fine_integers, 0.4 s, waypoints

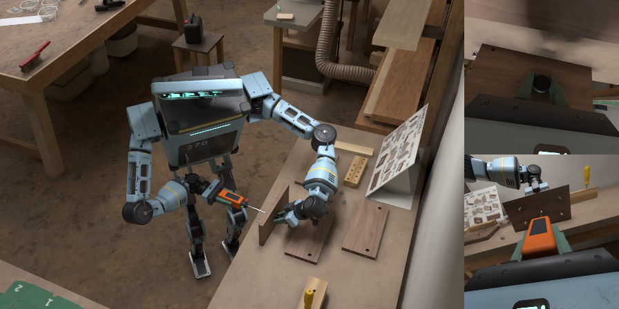R 309 27 842, 78 63 1, 63 -78 -2, 42. L 478 167 841, -54 -45 -71, 63 -77 0, 30. Base. Camera 1560 -361 2312, -70 22 -68, 35 94 -5
30878,2660,84244,-18207,-6272,-18265,4183,47836,16710,84119,25314,9008,-10391,3035,0,0,0

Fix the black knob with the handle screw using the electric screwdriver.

31012,2550,84392,-18177,-6265,-18286,3185,47789,16675,84138,25313,8989,-10404,44,4,14,1
